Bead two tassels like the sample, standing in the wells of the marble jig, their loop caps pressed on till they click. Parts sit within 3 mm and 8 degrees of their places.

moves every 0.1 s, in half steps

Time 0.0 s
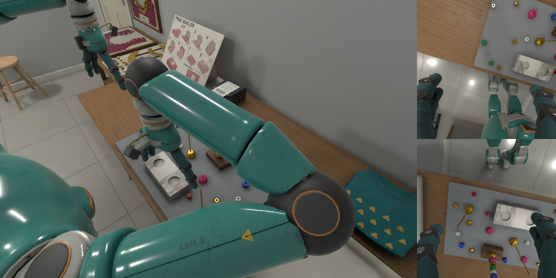C545 R473609328500600501420499559126t500425646i512574647m488574647e527564278 L418588399501600500581499441126t500575645i512426647m488426647e345546401

hold
B500498500
B500493500
B500486500
B500479500
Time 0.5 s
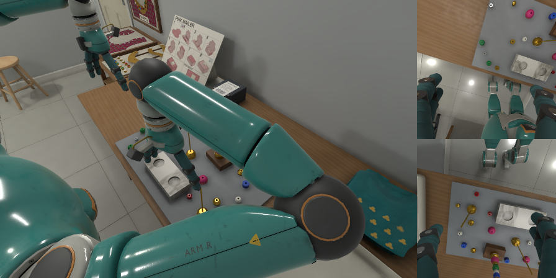C545 R475609327500600501419499559126t500425646i512574647m488574647e529564277 L420588398501600500581499441126t500575645i512426647m488426647e347546400

B500473500
B500469501
B500466501
B500466500
B501467500
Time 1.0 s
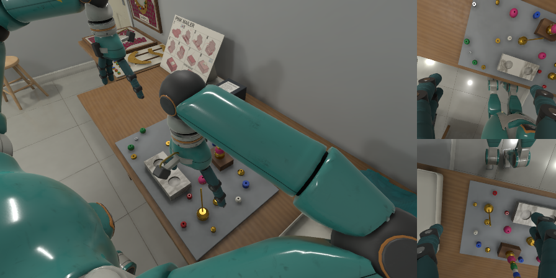C545 R491609316500600501419499559126t500425646i512574647m488574647e542564267 L435588386501600500581499441126t500575645i512426647m488426647e360546390

B501469500
B500473501
B500479501
B500486500
B500493500
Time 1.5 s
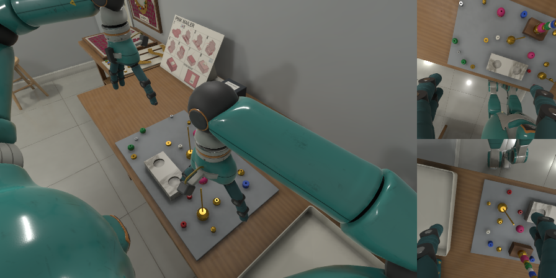C545 R500609309499600501419499559126t500425646i512574647m488574647e553564260 L445588380500600500581500441126t500575645i512426647m488426647e371546382

hold
hold
hold
hold
hold
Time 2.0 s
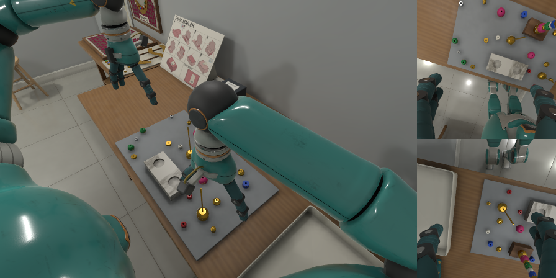C545 R500609310500600501419499559126t500425646i512574647m488574647e553564260 L444588380501600500581499441126t500575645i512426647m488426647e371546382

hold
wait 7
R503500503 L501502499t500499500i500501500m500501500
R519498512 L512514490499498501500t500491500i500509500m500509500
R539496525 L523530478496496504500t500488500i500512500m500512500
R568492541 L542552463492492506500t500489500i500511500m500511500
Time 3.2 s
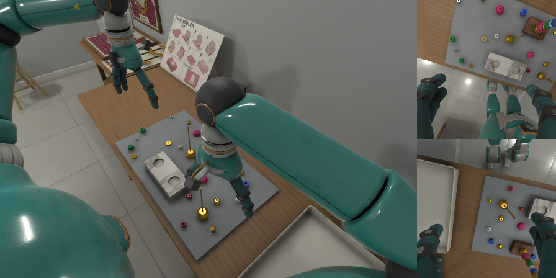C545 R503608311500600501419499559126t500425646i512574647m488574647e554565259 L446590378500600499582500442121t500570646i512432647m488432647e374546383

R593488555 L558570448489490506500t500492500i500511500m500511500
R610490560 L568584437488488508500t500493500i500511500m500511500e580510508
R619492560 L571588434486488509500t500494500i500511500m500511500e588514504
R626494555e502508504 L571590434485488508500t500494500i500511500m500511500e592522503
R628496549503500500500 L571590434486486506500t500494499i500511496m500511496e592530500
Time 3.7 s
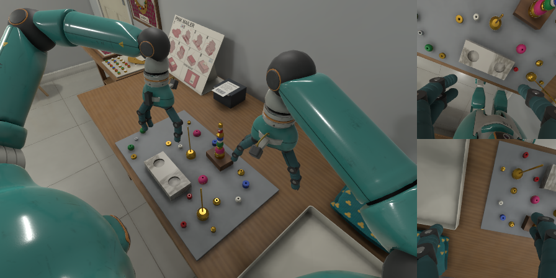C545 R530606326499600500419499559126t500425646i512574647m488574647e555569260 L462610363493599488587500450090t500556646i512449647m488449647e396549384

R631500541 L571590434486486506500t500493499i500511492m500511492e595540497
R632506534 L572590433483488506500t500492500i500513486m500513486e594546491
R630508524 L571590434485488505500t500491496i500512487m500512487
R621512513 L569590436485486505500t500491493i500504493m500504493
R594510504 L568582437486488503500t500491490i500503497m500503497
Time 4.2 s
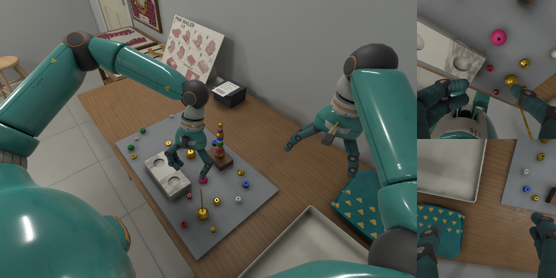C545 R568608334499600501420499559126t500425646i512574647m488574647e555572265 L483637343488595471593500463056t500543642i512469632m488469632e421562382

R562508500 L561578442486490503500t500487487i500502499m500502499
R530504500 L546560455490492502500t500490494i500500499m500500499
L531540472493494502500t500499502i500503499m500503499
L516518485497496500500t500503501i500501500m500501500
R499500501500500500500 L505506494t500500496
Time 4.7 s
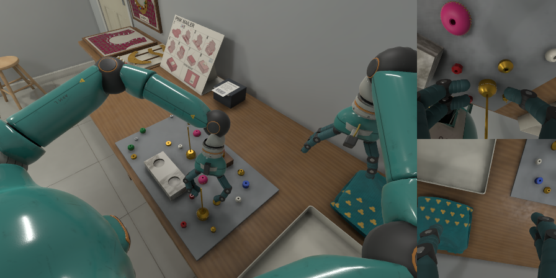C545 R576609334500600501419499559126t500425646i512574647m488574647e555573266 L494650333487592463595501468045t500533634i512471631m488471631e434575377

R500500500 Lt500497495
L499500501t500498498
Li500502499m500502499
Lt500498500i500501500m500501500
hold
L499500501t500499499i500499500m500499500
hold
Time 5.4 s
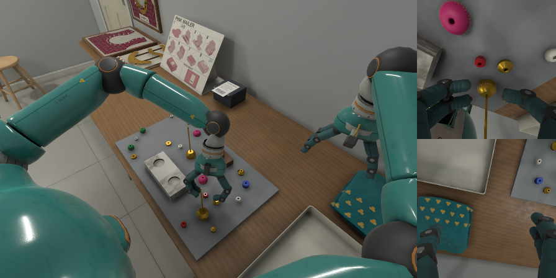C545 R576609334500600501419499559126t500425646i512574647m488574647e555573266 L494650333488592463595500469041t500530630i512472631m488472631e434574377

hold
hold
L497506486
L493514472
L489526455
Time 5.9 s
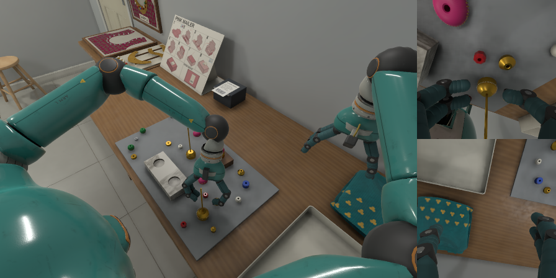C545 R576609334500600501419499559126t500425646i512574647m488574647e555573266 L493652329488592463595500469042t500530629i512471630m488471630e434575377

L486536450t500495500i500504500m500504500
L490536464i500505500m500505500e515510489
L497528486t500495500i500505500m500505500e508506494
L500514497i500505500m500505500
Lt500498500i500505500m500505500
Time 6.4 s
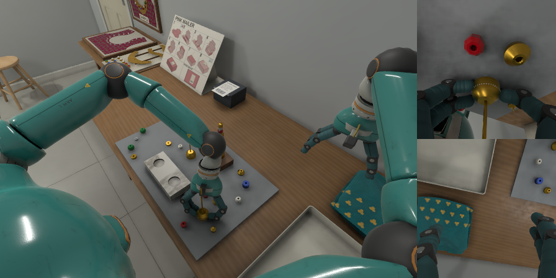C545 R576609334500600501419499559126t500425646i512574647m488574647e555573266 L491659323488592463595500469031t500525630i512477631m488477630e437577375

Lt500503500i500500501m500505500
Li500499500m500505500
Lt500499499i500501499m500500499
Lt500496499i500503499
hold
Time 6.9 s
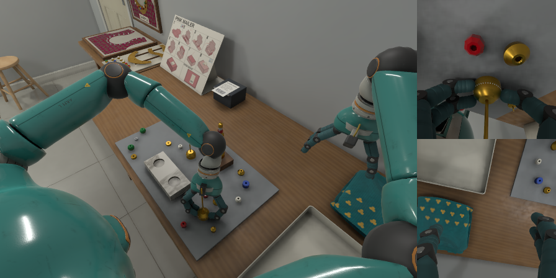C545 R576609334500600501419499559126t500425646i512574647m488574647e555573266 L491659323488592463595500469030t500525629i512478631m488479630e437577375

Lm500501500
hold
hold
L499490501
L493480507500498500500
L474472528501490499500
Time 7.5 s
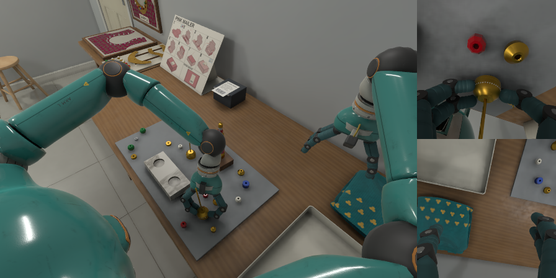C545 R576609334500600501419499559126t500425646i512574647m488574647e555573266 L491658323488592463595500469029t500525629i512478631m488480630e436575376

L454468550501482499500
L437466569503476500500
L429468578503472500500
L426474578503472500500
L433482571501476501500t500497499i500503499m500502500e405476530
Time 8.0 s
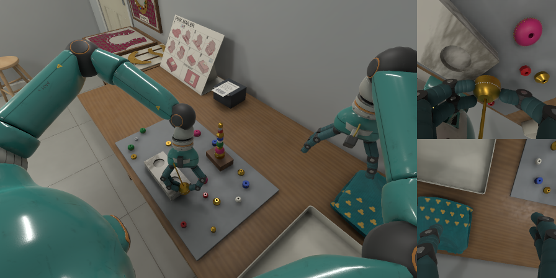C545 R576609334500600501419499559126t500425646i512574647m488574647e555573266 L475649341497593463600499491029t500525629i512478631m488480630e412566387

L453496552501484501500e436486517
L473506530501490501500i500504499e465494509
L489508512
R500500500
L500502500m500501499
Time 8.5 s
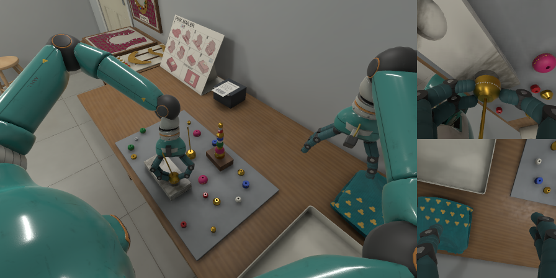C545 R576609334500600501419499559126t500425646i512574647m488574647e555573266 L468649349500593464600500500028t500525630i512478631m488481631e402565390

hold
L500500500499500501500
L500502500495500506500
L501504499489500509500
L501504499488500510500i500504498
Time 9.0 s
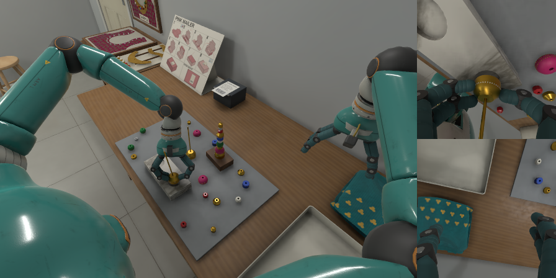C545 R576609334500600501419499559126t500425646i512574647m488574647e555573266 L468650348496592460600504500028t500525630i512478631m488481630e404567390

L499504499490500508500
L499506499493500505500
L500508500496500504500
L500512500
L500512500i500503499
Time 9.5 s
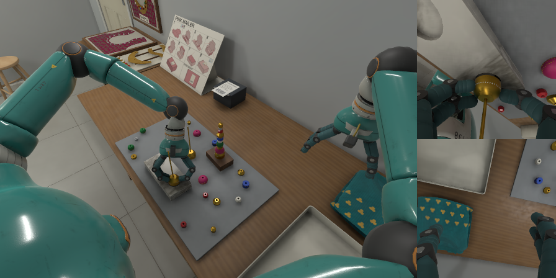C545 R576609334500600501419499559126t500425646i512574647m488574647e555573266 L467652348492589455600509499028t500525630i512478631m488481630e406570391

Lt500499500i500501500
Lt500501500i500499500m500499500
Lt500503500i500498500m500498500
Lt500504500i500496500m500496500
Lt500505500i500495500m500495500
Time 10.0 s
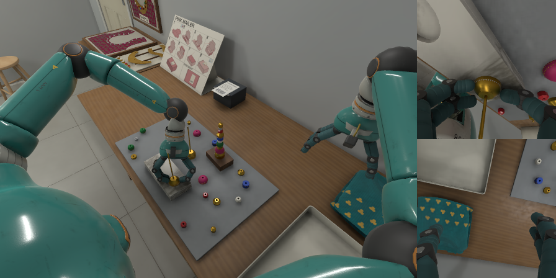C545 R576609334500600501419499559126t500425646i512574647m488574647e555573266 L467652348492589455600509499032t500527630i512476631m488479630e406571391

Li500495500m500493500
Lt500501499m500494500
hold
L500498500
L499488507
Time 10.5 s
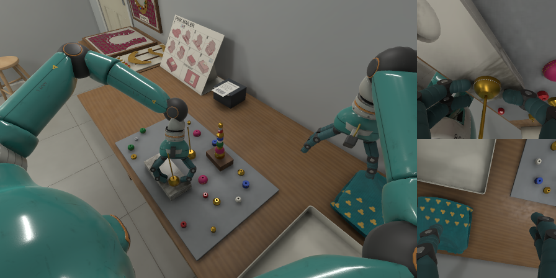C545 R576609334500600501419499559126t500425646i512574647m488574647e555573266 L467652348492589455600509499041t500530629i512471631m488472630e406570391

L499476518
L499452537
L498428555
L503410562500494500500
L508404559501486499500e471462493
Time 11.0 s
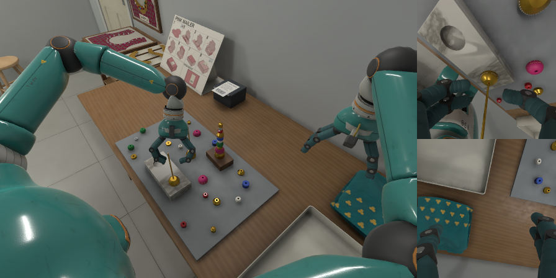C545 R576609334500600501419499559126t500425646i512574647m488574647e555573266 L467637359493589455600509501041t500530629i512471631m488472630e400565391

L517408567504476496500e474460490
L521420584505468494500e477470493
L523446597505466494500e484486496
L523478599508464494500
L521532584507470495500
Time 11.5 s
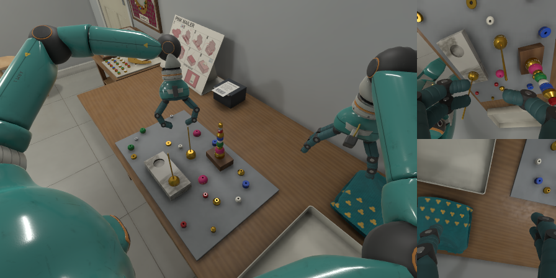C545 R576609334500600501419499559126t500425646i512574647m488574647e555573266 L473620382510591460596503529041t500530629i512471631m488472630e395559389

L516582560506478497500
L509612535504486498500
L505614518
L502594507501498499500e509536508
L500564500
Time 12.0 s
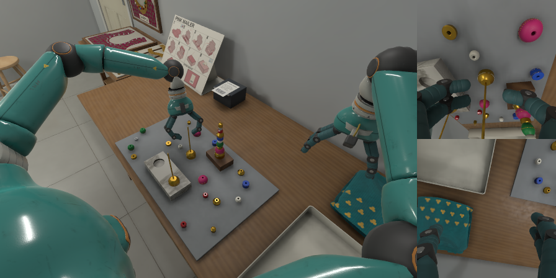C545 R576609334500600501419499559126t500425646i512574647m488574647e555573266 L476645391515592463592501540041t500530629i512471631m488472630e397571393

L501532499
L499514499
L499502501
hold
hold
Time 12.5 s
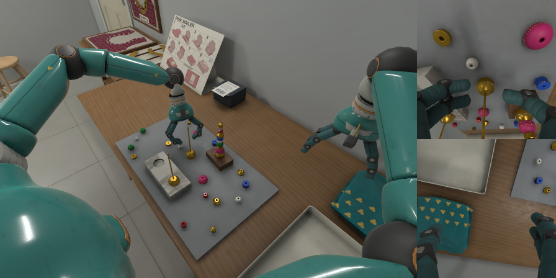C545 R576609334500600501419499559126t500425646i512574647m488574647e555573266 L476650391516592464592500540041t500530629i512471631m488472630e398573393

L504504490
L509512478
L514526464
L519540455t500497500i500502499m500501500
L515540462t500494500i500506499m500505500
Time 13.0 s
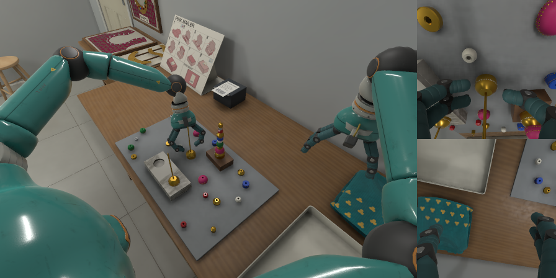C545 R576609334500600501419499559126t500425646i512574647m488574647e555573266 L478655384516592464592500540040t500529629i512472631m488472630e401574393

L508530483i500505500
L503518494i500505500m500505500
Li500505500m500505500
Lt500503500i500501500m500505500
hold
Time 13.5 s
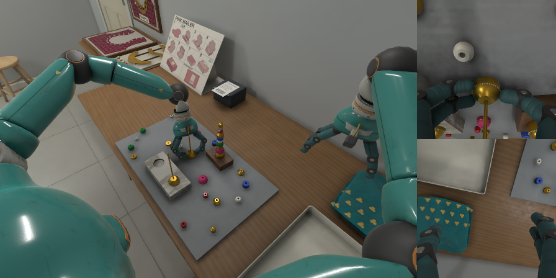C545 R576609334500600501419499559126t500425646i512574647m488574647e555573266 L479659382516592464592500540030t500525629i512477631m488479630e402576393

Lt500499500i500501500m500499500
Li500502499m500499499
Lm500500499
Lt500498499i500503499m500502499
Lm500502500
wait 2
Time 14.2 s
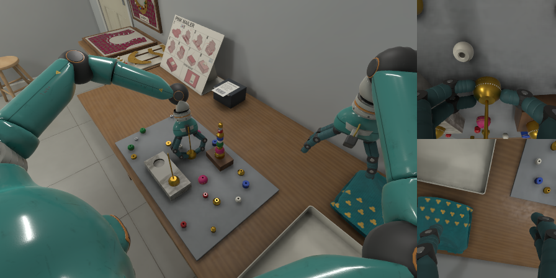C545 R576609334500600501419499559126t500425646i512574647m488574647e555573266 L479659382516592464592500540029t500525629i512478631m488479630e402576393

L500492500t500498500
L499480499501500501500
L485462492501508501500
L467450483501518501500t500497499i500503499m500502500
L441450470501532501500
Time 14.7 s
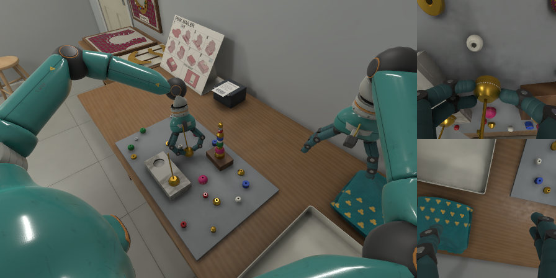C545 R576609334500600501419499559126t500425646i512574647m488574647e555573266 L476652380513592464594500534029t500525630i512478631m488480630e399572393

L417462460503546500500
L409476455503550500500i500504499e445470498
L412488455501550501500t500496499m500502499
L433500463501538501500
L459512479500522500500
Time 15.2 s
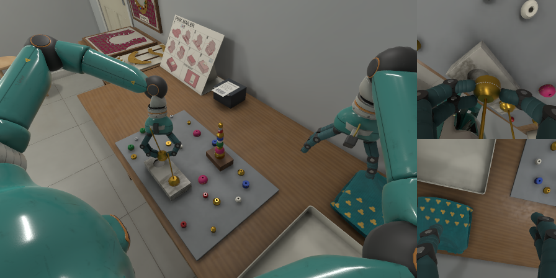C545 R576609334500600501419499559126t500425646i512574647m488574647e555573266 L454647369498593464600500494028t500525630i512478631m488481630e385566393

L481512491499510501500t500496498
hold
hold
L501500501500500500500
hold
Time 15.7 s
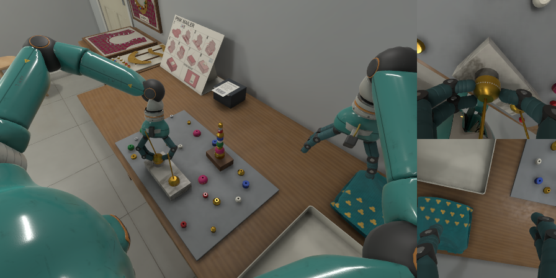C545 R576609334500600501419499559126t500425646i512574647m488574647e555573266 L452648368496593464599500490028t500525630i512478631m488481630e385567393

L500502500499500501500
L500506500496500507500
L501510499495500512500
L501510499492500512500
L500510500493500510500
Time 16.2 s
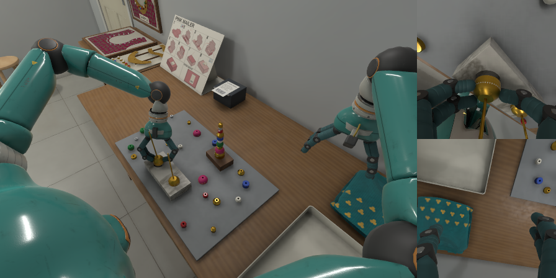C545 R576609334500600501419499559126t500425646i512574647m488574647e555573266 L452650368489591460599507490028t500525630i512478631m488481630e389568393

L500510500
L500512500
L500512500500500500500
L500510500t500497499i500503500m500501500
Lt500499500i500501500
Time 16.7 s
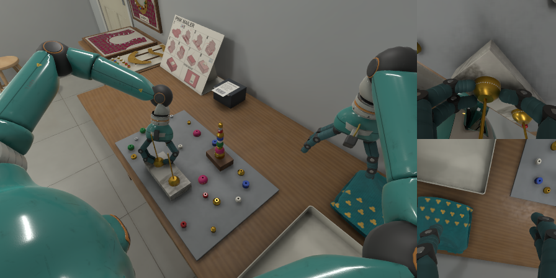C545 R576609334500600501419499559126t500425646i512574647m488574647e555573266 L452653368488590459599509489028t500525630i512478631m488481631e390570394

L500500500t500501500i500499500m500499500
Lt500503500i500497500m500497500
Lt500504500i500496500m500496500
Lt500506500i500494500m500492500
Lt500503500i500494500
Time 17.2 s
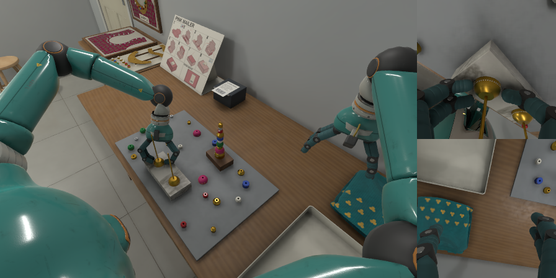C545 R576609334500600501419499559126t500425646i512574647m488574647e555573266 L452653368488590459599509489038t500530630i512474631m488475631e390570394

Li500496500
Li500499500
L502494504
L502482513
L504470531
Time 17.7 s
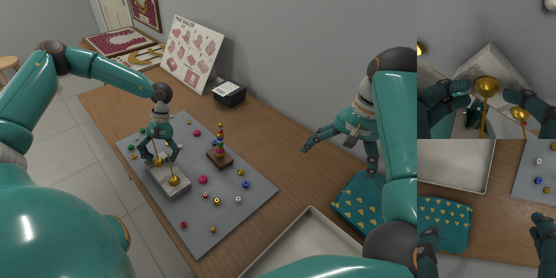C545 R576609334500600501419499559126t500425646i512574647m488574647e555573266 L452650370488590459599509489042t500530630i512471631m488472631e390570394

L516464560506500500500
L535470583513500498500t500498499i500501499m500501499e525486493
L558486591522500493500t500496499i500503499m500503499
L572502593529502492500t500498500i500501500m500501500
L579512591534502490500t500498500i500502500m500501500
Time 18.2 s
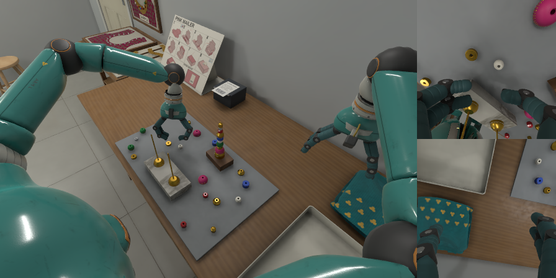C545 R576609334500600501419499559126t500425646i512574647m488574647e555572266 L463646390491596472599506490037t500527629i512473630m488474630e398568392

L582516588534502490500t500498500m500501500
L578514584532502489500t500499500m500501500
L567514575528502490500i500501500e559512483
L549510553522502493500
L530506530514502497500
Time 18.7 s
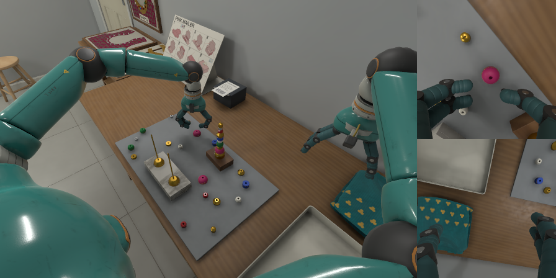C545 R576609334500600501419499559126t500425646i512574647m488574647e555573266 L482649411499600498599501489035t500526629i512474630m488474630e414572388

L513500515
hold
L500502500501500499500
hold
hold
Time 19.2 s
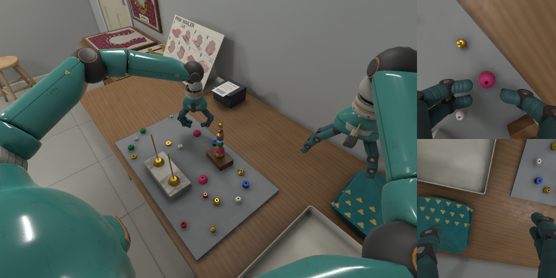C545 R576609334500600501419499559126t500425646i512574647m488574647e555573266 L483650412500600500599500489035t500526629i512474630m488474630e415573388

L500514500
L501530499
L501548499
L500554500t500497500i500504500m500504500
L500544500t500496500i500505500
